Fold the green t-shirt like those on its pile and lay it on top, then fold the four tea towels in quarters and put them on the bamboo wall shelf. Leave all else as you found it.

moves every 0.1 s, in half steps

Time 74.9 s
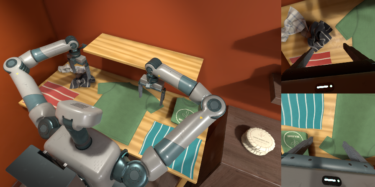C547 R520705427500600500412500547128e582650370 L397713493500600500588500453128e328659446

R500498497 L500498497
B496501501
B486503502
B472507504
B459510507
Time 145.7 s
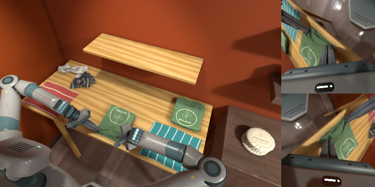C547 R474738381462583542470447579003e570669307 L439738394556583499421553470003e323675426

hold
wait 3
R502492493497500497537 L494492500500500503537
R503484489494498497500 L492484500497500506500
R506474483490496498500 L487472501496500507500
R509466478487494501500 L484466501493502510500
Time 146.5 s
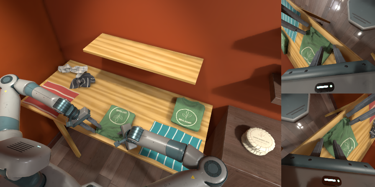C547 R475736380463584539469449580040e570667307 L438736394554584498420551469040e323673425

R512460478486496500500 L484460504491502511500
R512456481484500498500 L484456504490502512500
R510456485483506497500e489458500 L486454505490502515500
R509454489482510495500 L488454508491502517500
R507454490482514492500 L494456511491502517500e523462498
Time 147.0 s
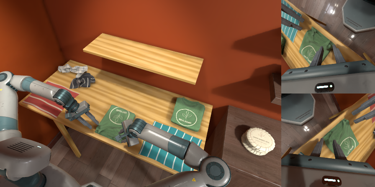C547 R478728376464589529470459586040e568659305 L435727396545589491415540467040e322665424

R507456493483516491500 L497456511492502515500
R506464495486516494500 L498462510494500514500
R502472496490512495500 L500470506495500510500
R500482497 L500482503497500506500
hold
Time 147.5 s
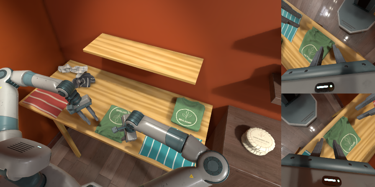C547 R479720375471593524477469592040e565652307 L435720398537592487411531466040e326659424

hold
hold
B500500499
B500500490
B500500474
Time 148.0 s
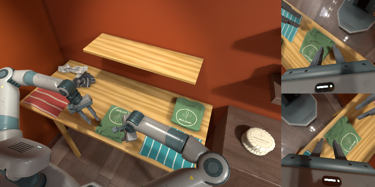C547 R480720374472593524479469593040e565652305 L437720397537592486410531468040e328659424

L501498499 B500500457
B500500445
R502498496500500500500 B500500438
R500498497 B500500437
B500500441
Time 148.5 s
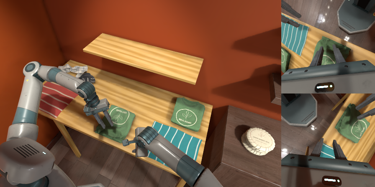C547 R498720356477593530499469595040e566652273 L460720389533592478406531488040e358659438

B500500452
B500500468
B500500486
L497498500500500500500
hold
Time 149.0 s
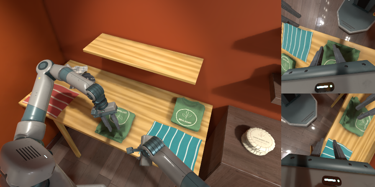C547 R503720349480593531507469595040e564652257 L468720384531592476405530495040e373659442

hold
hold
hold
Re508522506
Re514540509
Re518558513
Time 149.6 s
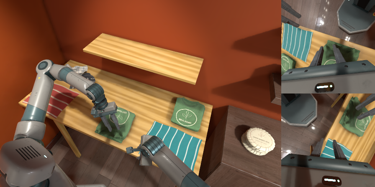C547 R503720349480593531507469595040e565654258 L468720384531592476405530495040e373659442

Re518562516
Re516562517
Re515564519
Re514564520
Re512566522
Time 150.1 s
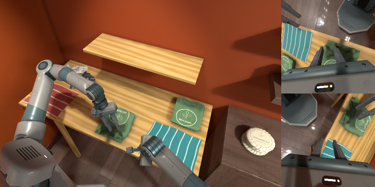C547 R503720349480593531506469595040e568667261 L468720384531592476405530495040e373659442

Re509564524
R493500501500502500506e506558530 L500500500500500500506
R481500509499510501500e502540542 L503498506499502501500
R466500519494518503500e495512562 L508498512497506506500
R447500528490528504500 L514498517497508508500
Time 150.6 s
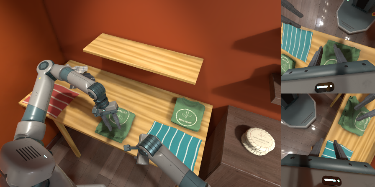C547 R500720351481593531513471595046e569677269 L469720385529592474404529497046e374660442

R437498535487534507500 L516500520495510510500
R432498539487538507500 L516500520494510511500
R432498539484540507500 L515500519494510511500
R434498538484540507500 L516500517494510511500
R435500536484540507500 L515500516494510511500
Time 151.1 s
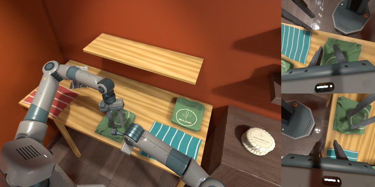C547 R487720358484595526538482591046e564670291 L472720390520593469402521502046e381661442

R437500535487538507500 L514500515493510510500
R438500536487538507500 L514500512493512510500
R438500536487540507500e457472577 L514500512495512510500
R441500537487540507500 L512500510495512510500
R442500535490540507500 L513500507495510510500
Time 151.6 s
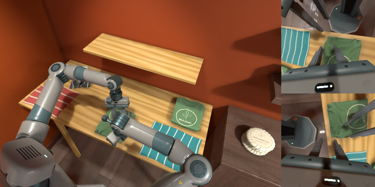C547 R472721367487597519566495575046e554664309 L476721393508592463401513511046e388664442

R444502534491540505500 L510500505494510511500
R445502535493542504500 L508502503495510513500e543500493
R445502535494542503500 L508502500497510511500
R448502535497542503500 L507502499497510511500
R448502535500542500500 L504504496497510511500
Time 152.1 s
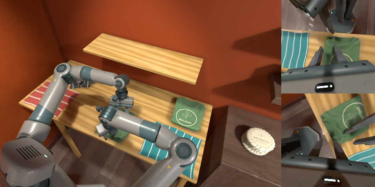C547 R461721375490598517586500551046e543659323 L478721394497591459402505518046e396664441

R451504535504542499500 L504506493498508510500
R451508535506542497500 L503508492500508511500
R452510534507542496500 L503510489500508511500
R455512534509540495500 L503512489500508511500
R458514534509540492500 L502514487500508508500
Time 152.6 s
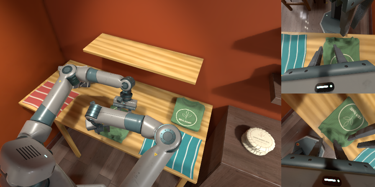C547 R450724383499597523598496522046e530653334 L478724392487590458403497524046e404665439

R458516534512540492500 L500516486501508510500
R461516534513540490500 L500518486501508510500
R462518533513540490500e422478543 L498520483501508510500
R465520533513540490500 L498522480501508510500
R467522532512540489500 L496522479501508510500
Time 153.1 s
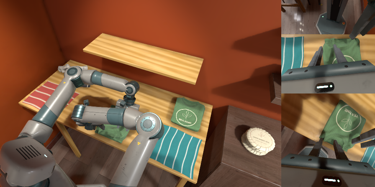C547 R443728390512595528599489494046e513648344 L478728390479589459405491529046e410667438

R469522532512540489500 L496522476501508510500
R474520528512536492500 L495520477500506508500
R480518522509530495500 L496518479501504507500
R487512515507520496500 L496512484500504506500e516502493
L497506489e510502496
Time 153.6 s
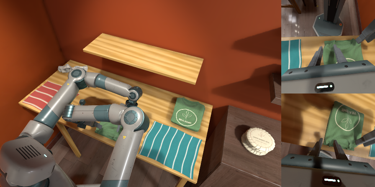C547 R438732397526592530593484467046e498648351 L477732386471587461407485534046e415669436

R497500500501504499500 Le506500497
hold
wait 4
L502498496
R502498496
hold
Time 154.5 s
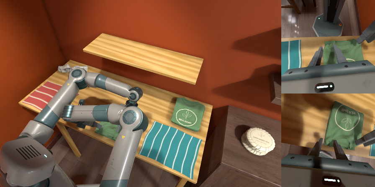C547 R437733397526592530593484467046e497648351 L477732385471587461407484534046e416669436

hold
hold
R501500499 L502500496
R507520507 L504518493
R514542517 L509540489
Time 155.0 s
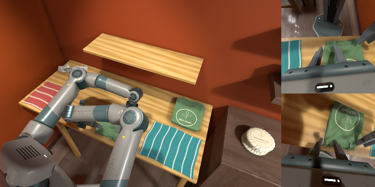C547 R438734397527592530593484467046e497648351 L478734385471587461407484534046e416669436

R514552517 L510550490
R510546510 L507544493
R503528503 L502528496
R500514497 L499514496
R499506496 L499508496
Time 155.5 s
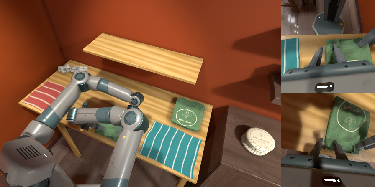C547 R439742400527592530593484467046e498654353 L479742384471587461407484534046e418674436

R500506497 L500506497
R500506497 L500506497
R500504497 L500504500
R500504497 L499506499
hold
hold
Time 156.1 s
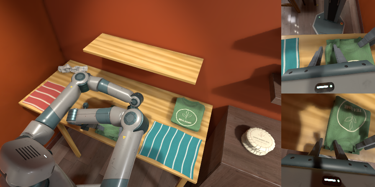C547 R439743400526592530593484467046e498654353 L479742384471587460407485534046e418675436

R500504497500500500460 L499504499501500501460
R500504497500500500460 L499504499501500501460
R501502499500500500490 L499502499501500501462
R496504498499500501495
R499502499499500501490
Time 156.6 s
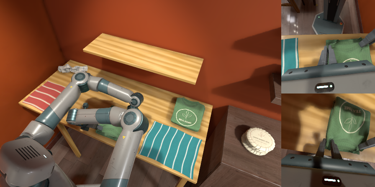C547 R440743399527591530593483466010e497654353 L478742384470587461407484534006e418675436

R496504498500500503495
R497504500501500501493 L503504497
R496502498
R496502498500500503495 L503502497
R496504498500500503495
